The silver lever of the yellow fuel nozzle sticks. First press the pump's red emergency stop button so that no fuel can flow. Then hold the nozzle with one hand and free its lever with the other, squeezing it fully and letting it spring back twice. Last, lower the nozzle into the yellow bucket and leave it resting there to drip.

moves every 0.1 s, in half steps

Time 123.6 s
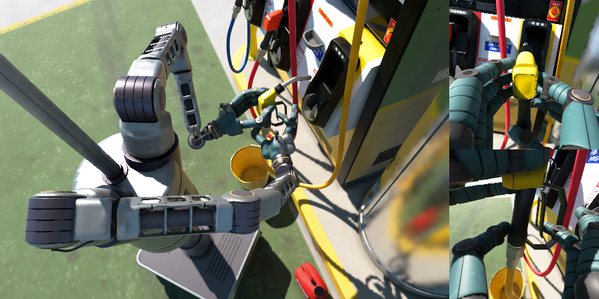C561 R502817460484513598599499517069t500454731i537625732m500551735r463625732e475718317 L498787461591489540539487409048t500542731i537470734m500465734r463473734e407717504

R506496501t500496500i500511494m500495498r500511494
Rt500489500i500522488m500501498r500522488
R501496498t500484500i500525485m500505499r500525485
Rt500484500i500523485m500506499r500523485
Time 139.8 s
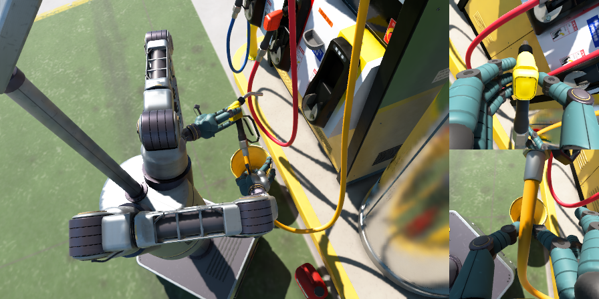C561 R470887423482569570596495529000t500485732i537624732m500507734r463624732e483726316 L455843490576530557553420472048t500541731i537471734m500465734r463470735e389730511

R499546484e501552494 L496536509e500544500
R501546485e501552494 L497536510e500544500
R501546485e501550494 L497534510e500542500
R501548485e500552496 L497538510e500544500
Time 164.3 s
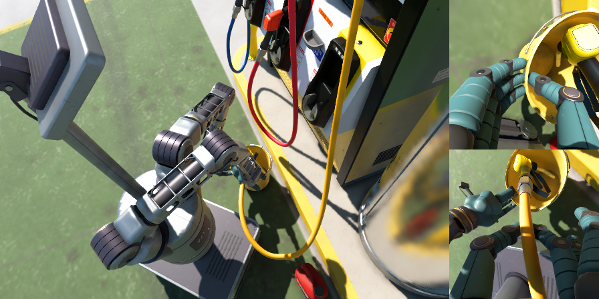C561 R456924439479590538583537459000t500487731i537624732m500509735r463624732e455739381 L430985477531593521594467506000t500521730i537494733m500492733r463496733e445807493

hold
hold
hold
hold
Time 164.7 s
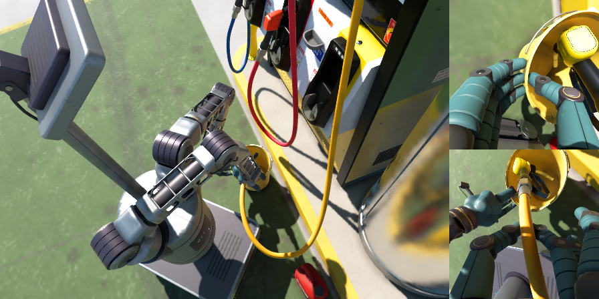C561 R456924439479590538583537459000t500487731i537624732m500509735r463624732e455739381 L430985477531593521594467506000t500521730i537494733m500492733r463496733e445807494

hold
hold
hold
hold
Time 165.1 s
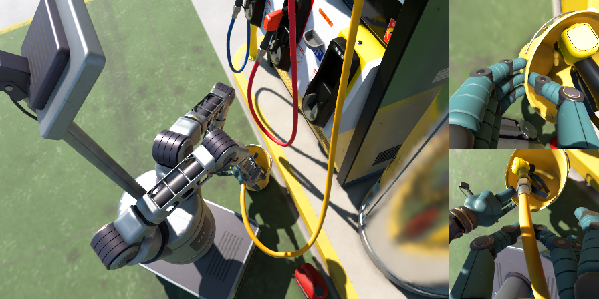C561 R456924439478590538583537459000t500487731i537624732m500509735r463624732e455739381 L430985477531593521594467506000t500521730i537494733m500492733r463496733e445807494

hold
hold
hold
hold
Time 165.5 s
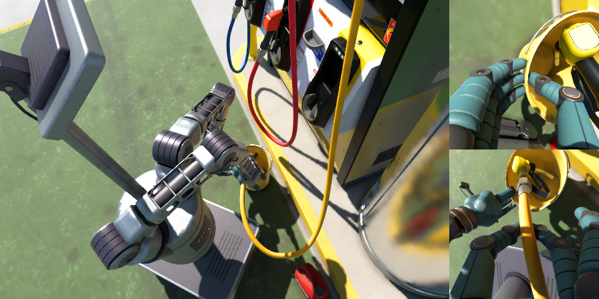C561 R456924439478590538583537459000t500487731i537624732m500509735r463624732e455739381 L430985477531593521594467506000t500521730i537494733m500492733r463496733e445807494

hold
hold
hold
hold
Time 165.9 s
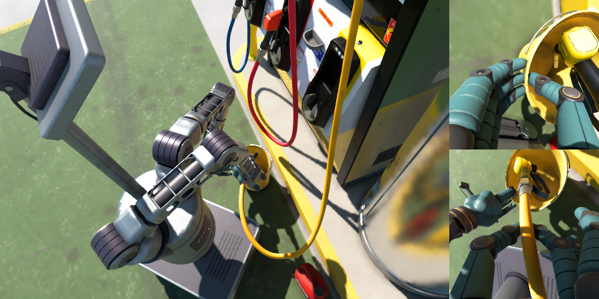C561 R456924439479590538583537459000t500487731i537624732m500509735r463624732e455739381 L430985477531593521594467506000t500521730i537494733m500492733r463496733e445807494

hold
hold
hold
hold
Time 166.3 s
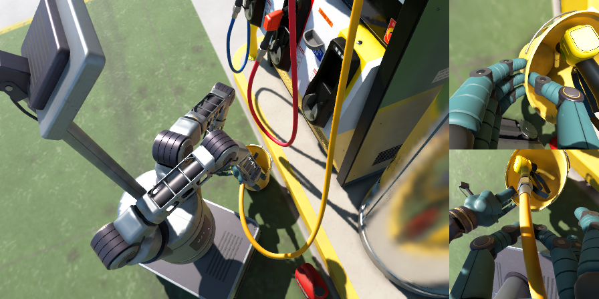C561 R456924439479590538583537459000t500487731i537624732m500509735r463624732e455739381 L430985477531593521594467506000t500521730i537494733m500492733r463496733e445807494

hold
hold
hold
hold
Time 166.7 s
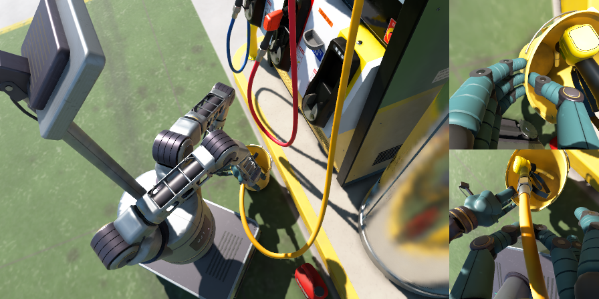C561 R456924439479590538583537459000t500487731i537624732m500509735r463624732e455739381 L430985477531593521594467506000t500521730i537494733m500492733r463496733e445807494

hold
hold
hold
hold
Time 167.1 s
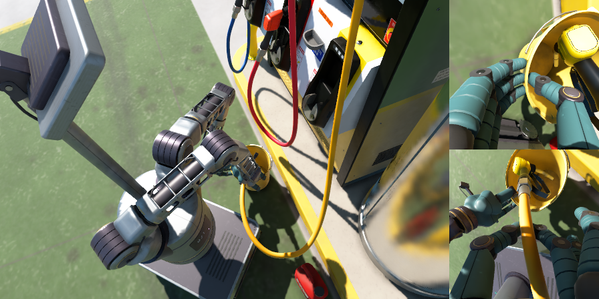C561 R456924439478590538583537459000t500487731i537624732m500509735r463624732e455739381 L430985477531593521594467506000t500521730i537494733m500492733r463496733e445807494

hold
hold
hold
hold
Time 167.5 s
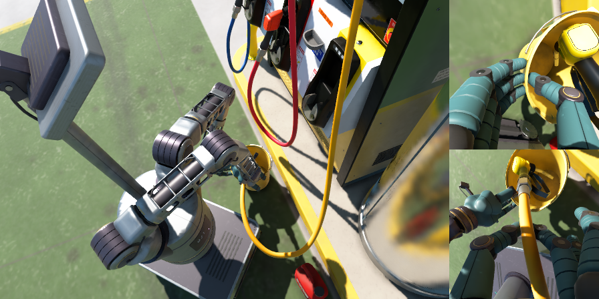C561 R456924439478590538583537459000t500487731i537624732m500509735r463624732e455739381 L430985477531593521594467506000t500521730i537494733m500492733r463496733e445807494

hold
R497496501 L503496499
R496502503 L508496497
R495510506 L513496497
R494512508 L512494499
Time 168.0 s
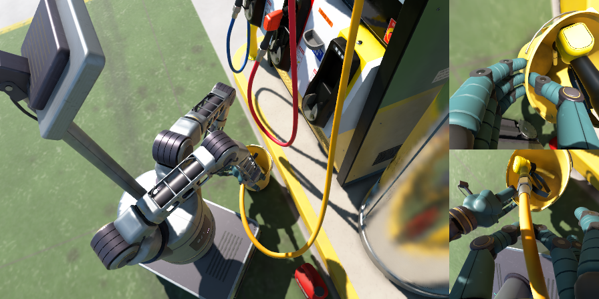C561 R456926440478590538583537459000t500487731i537624732m500509735r463624732e455742382 L431985477531593521594467507000t500521730i537494733m500492733r463496733e446806493

R491516509 L512496499
R491516509 L507496499
R493516510 L505496498t500491497i500505498m500506498r500505498
R493516510e497524505
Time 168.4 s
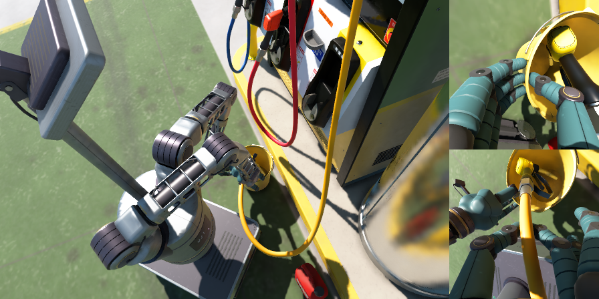C561 R454932442478590538583537459000t500487731i537624732m500509735r463624732e454747383 L433984477530593521594468507000t500521730i537493733m500492733r463496733e448806493

R491518509
R490516511 L498498499
R486518506
R484516505
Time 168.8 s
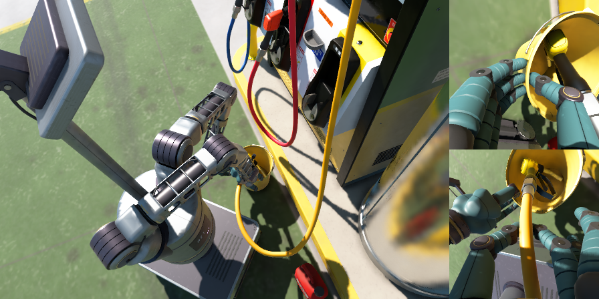C561 R452938444478590538583537459000t500487731i537624732m500509735r463624732e453753385 L434984477531593521594467507001t500522731i537493733m500493733r463496733e448805493

R479516501
R478514500
R478514500
R476514499
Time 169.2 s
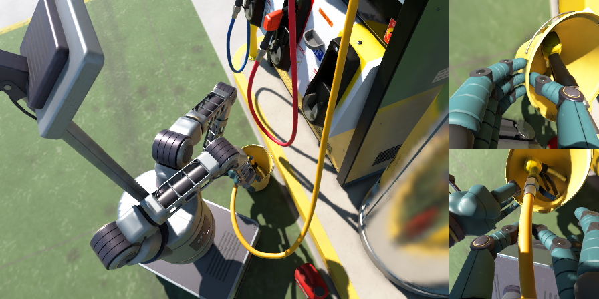C561 R448943445479590538583537459000t500487731i537624732m500509735r463624732e454758384 L434984477531593521594467507001t500522731i537493733m500493733r463496733e448805493

R474514498e505524494
R474514498e506524492
R475518497e504524493
R476518499e504526491 Lt500489496r500503500
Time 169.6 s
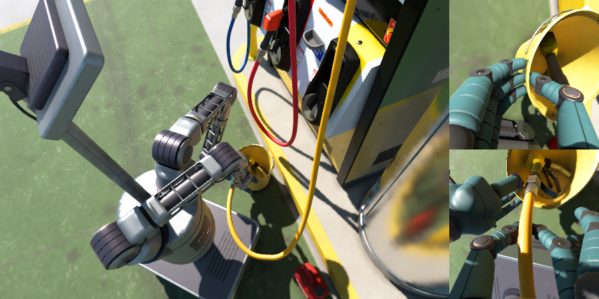C561 R443947444479590538583537459000t500487731i537624732m500509734r463624732e456762381 L434984477531593522594467507001t500522731i537493733m500493733r463497733e448805493

R477516502m500465481e503526495
R480512504e497520501 Lt500488495i500507497r500500501
R487506503e492510507
Re491504509
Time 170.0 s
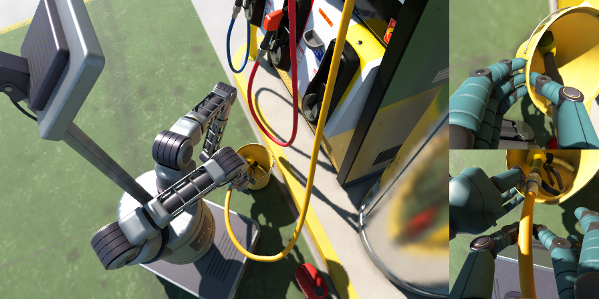C561 R439951444479590538583537458000t500487731i537624732m500508734r463624732e457766379 L434984477531593522594467508001t500523732i537492733m500494733r463499733e448805493

Lm500503499r500503498
hold
hold
Re495502506
